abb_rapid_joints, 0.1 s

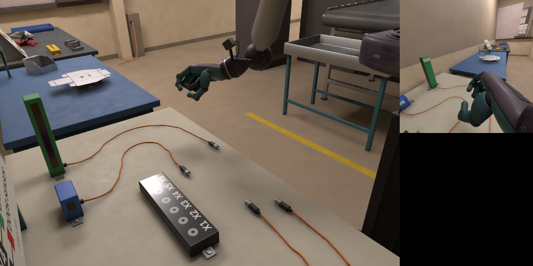R joints 41 57 8 108 0 -53 41, 572 -308 183, 73 4 -68, 30 -92 26, 14, tips 17 26 106, 17 67 108, 6 44 74, -10 40 66, -21 39 60. Torso joints 866. Base. Camera 849 473 501, -33 -81 -48, -91 41 -6
MoveAbsJ [41.4,57.4,7.8,108.1,-0.4,-52.7,40.9], vmax, fine, tool0;
g_MoveTo 14.1;
Set_thumb [17.4,26.3,106.3];
Set_index [17.2,67.2,108.0];
Set_middle [5.9,43.6,74.1];
Set_ring [-9.9,40.0,66.1];
Set_little [-21.4,39.1,59.9];
Set_torso [866.4];
Set_base [0.0,0.0,0.0];

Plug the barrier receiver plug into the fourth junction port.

MoveAbsJ [46.2,61.4,7.4,104.1,-20.2,-50.5,45.1], vmax, fine, tool0;
g_MoveTo 14.3;
Set_thumb [17.1,26.7,106.3];
Set_index [16.8,67.2,108.0];
Set_middle [5.9,43.7,74.8];
Set_ring [-10.2,40.0,66.5];
Set_little [-21.1,39.1,60.4];
Set_base [-0.1,0.0,0.0];
